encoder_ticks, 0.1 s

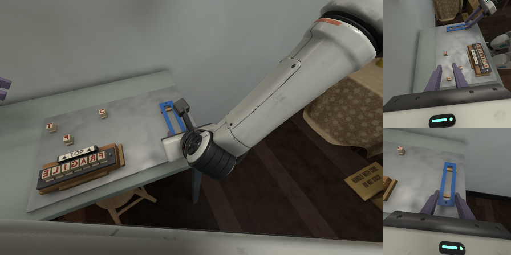R joints 119 -4 -130 126 -141 58 130, 420 57 37, 64 30 -71, 42 -91 0, 51. L joints -8 124 -23 76 -4 77 -103, 420 487 194, 29 -60 -74, -90 -43 0, 34. Torso joints 283. Base. Camera 143 4 443, 59 3 -80, 5 -100 0
3402,2007,570,3478,438,2711,3526,51,1952,3454,1783,2913,2003,2921,876,34,283,0,0,2048

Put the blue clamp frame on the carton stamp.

3400,2006,569,3478,436,2712,3527,41,1952,3454,1783,2912,2003,2921,876,34,283,0,0,2048
